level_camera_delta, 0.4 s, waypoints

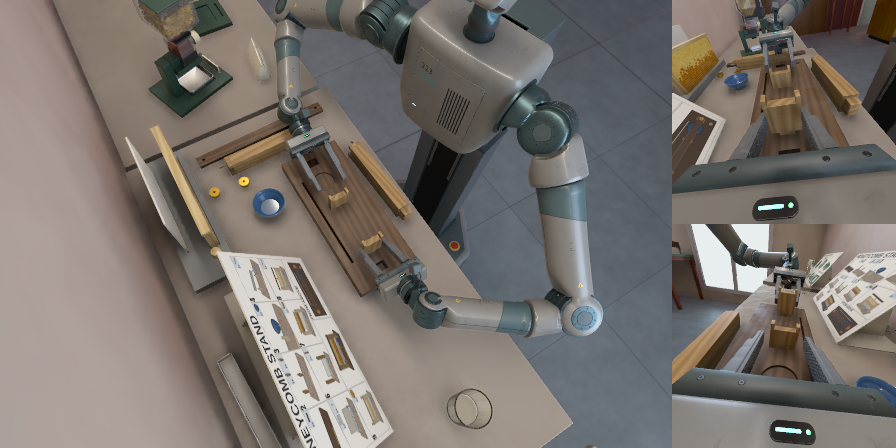R -5 1088 650, 48 26 -84, -87 1 -50, 73. L 115 1089 441, -45 42 79, 87 0 50, 60. Base. Camera 1178, 1 91 42, 100 -1 0

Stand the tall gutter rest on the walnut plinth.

R500500500 L501516500500500500490 B500500500
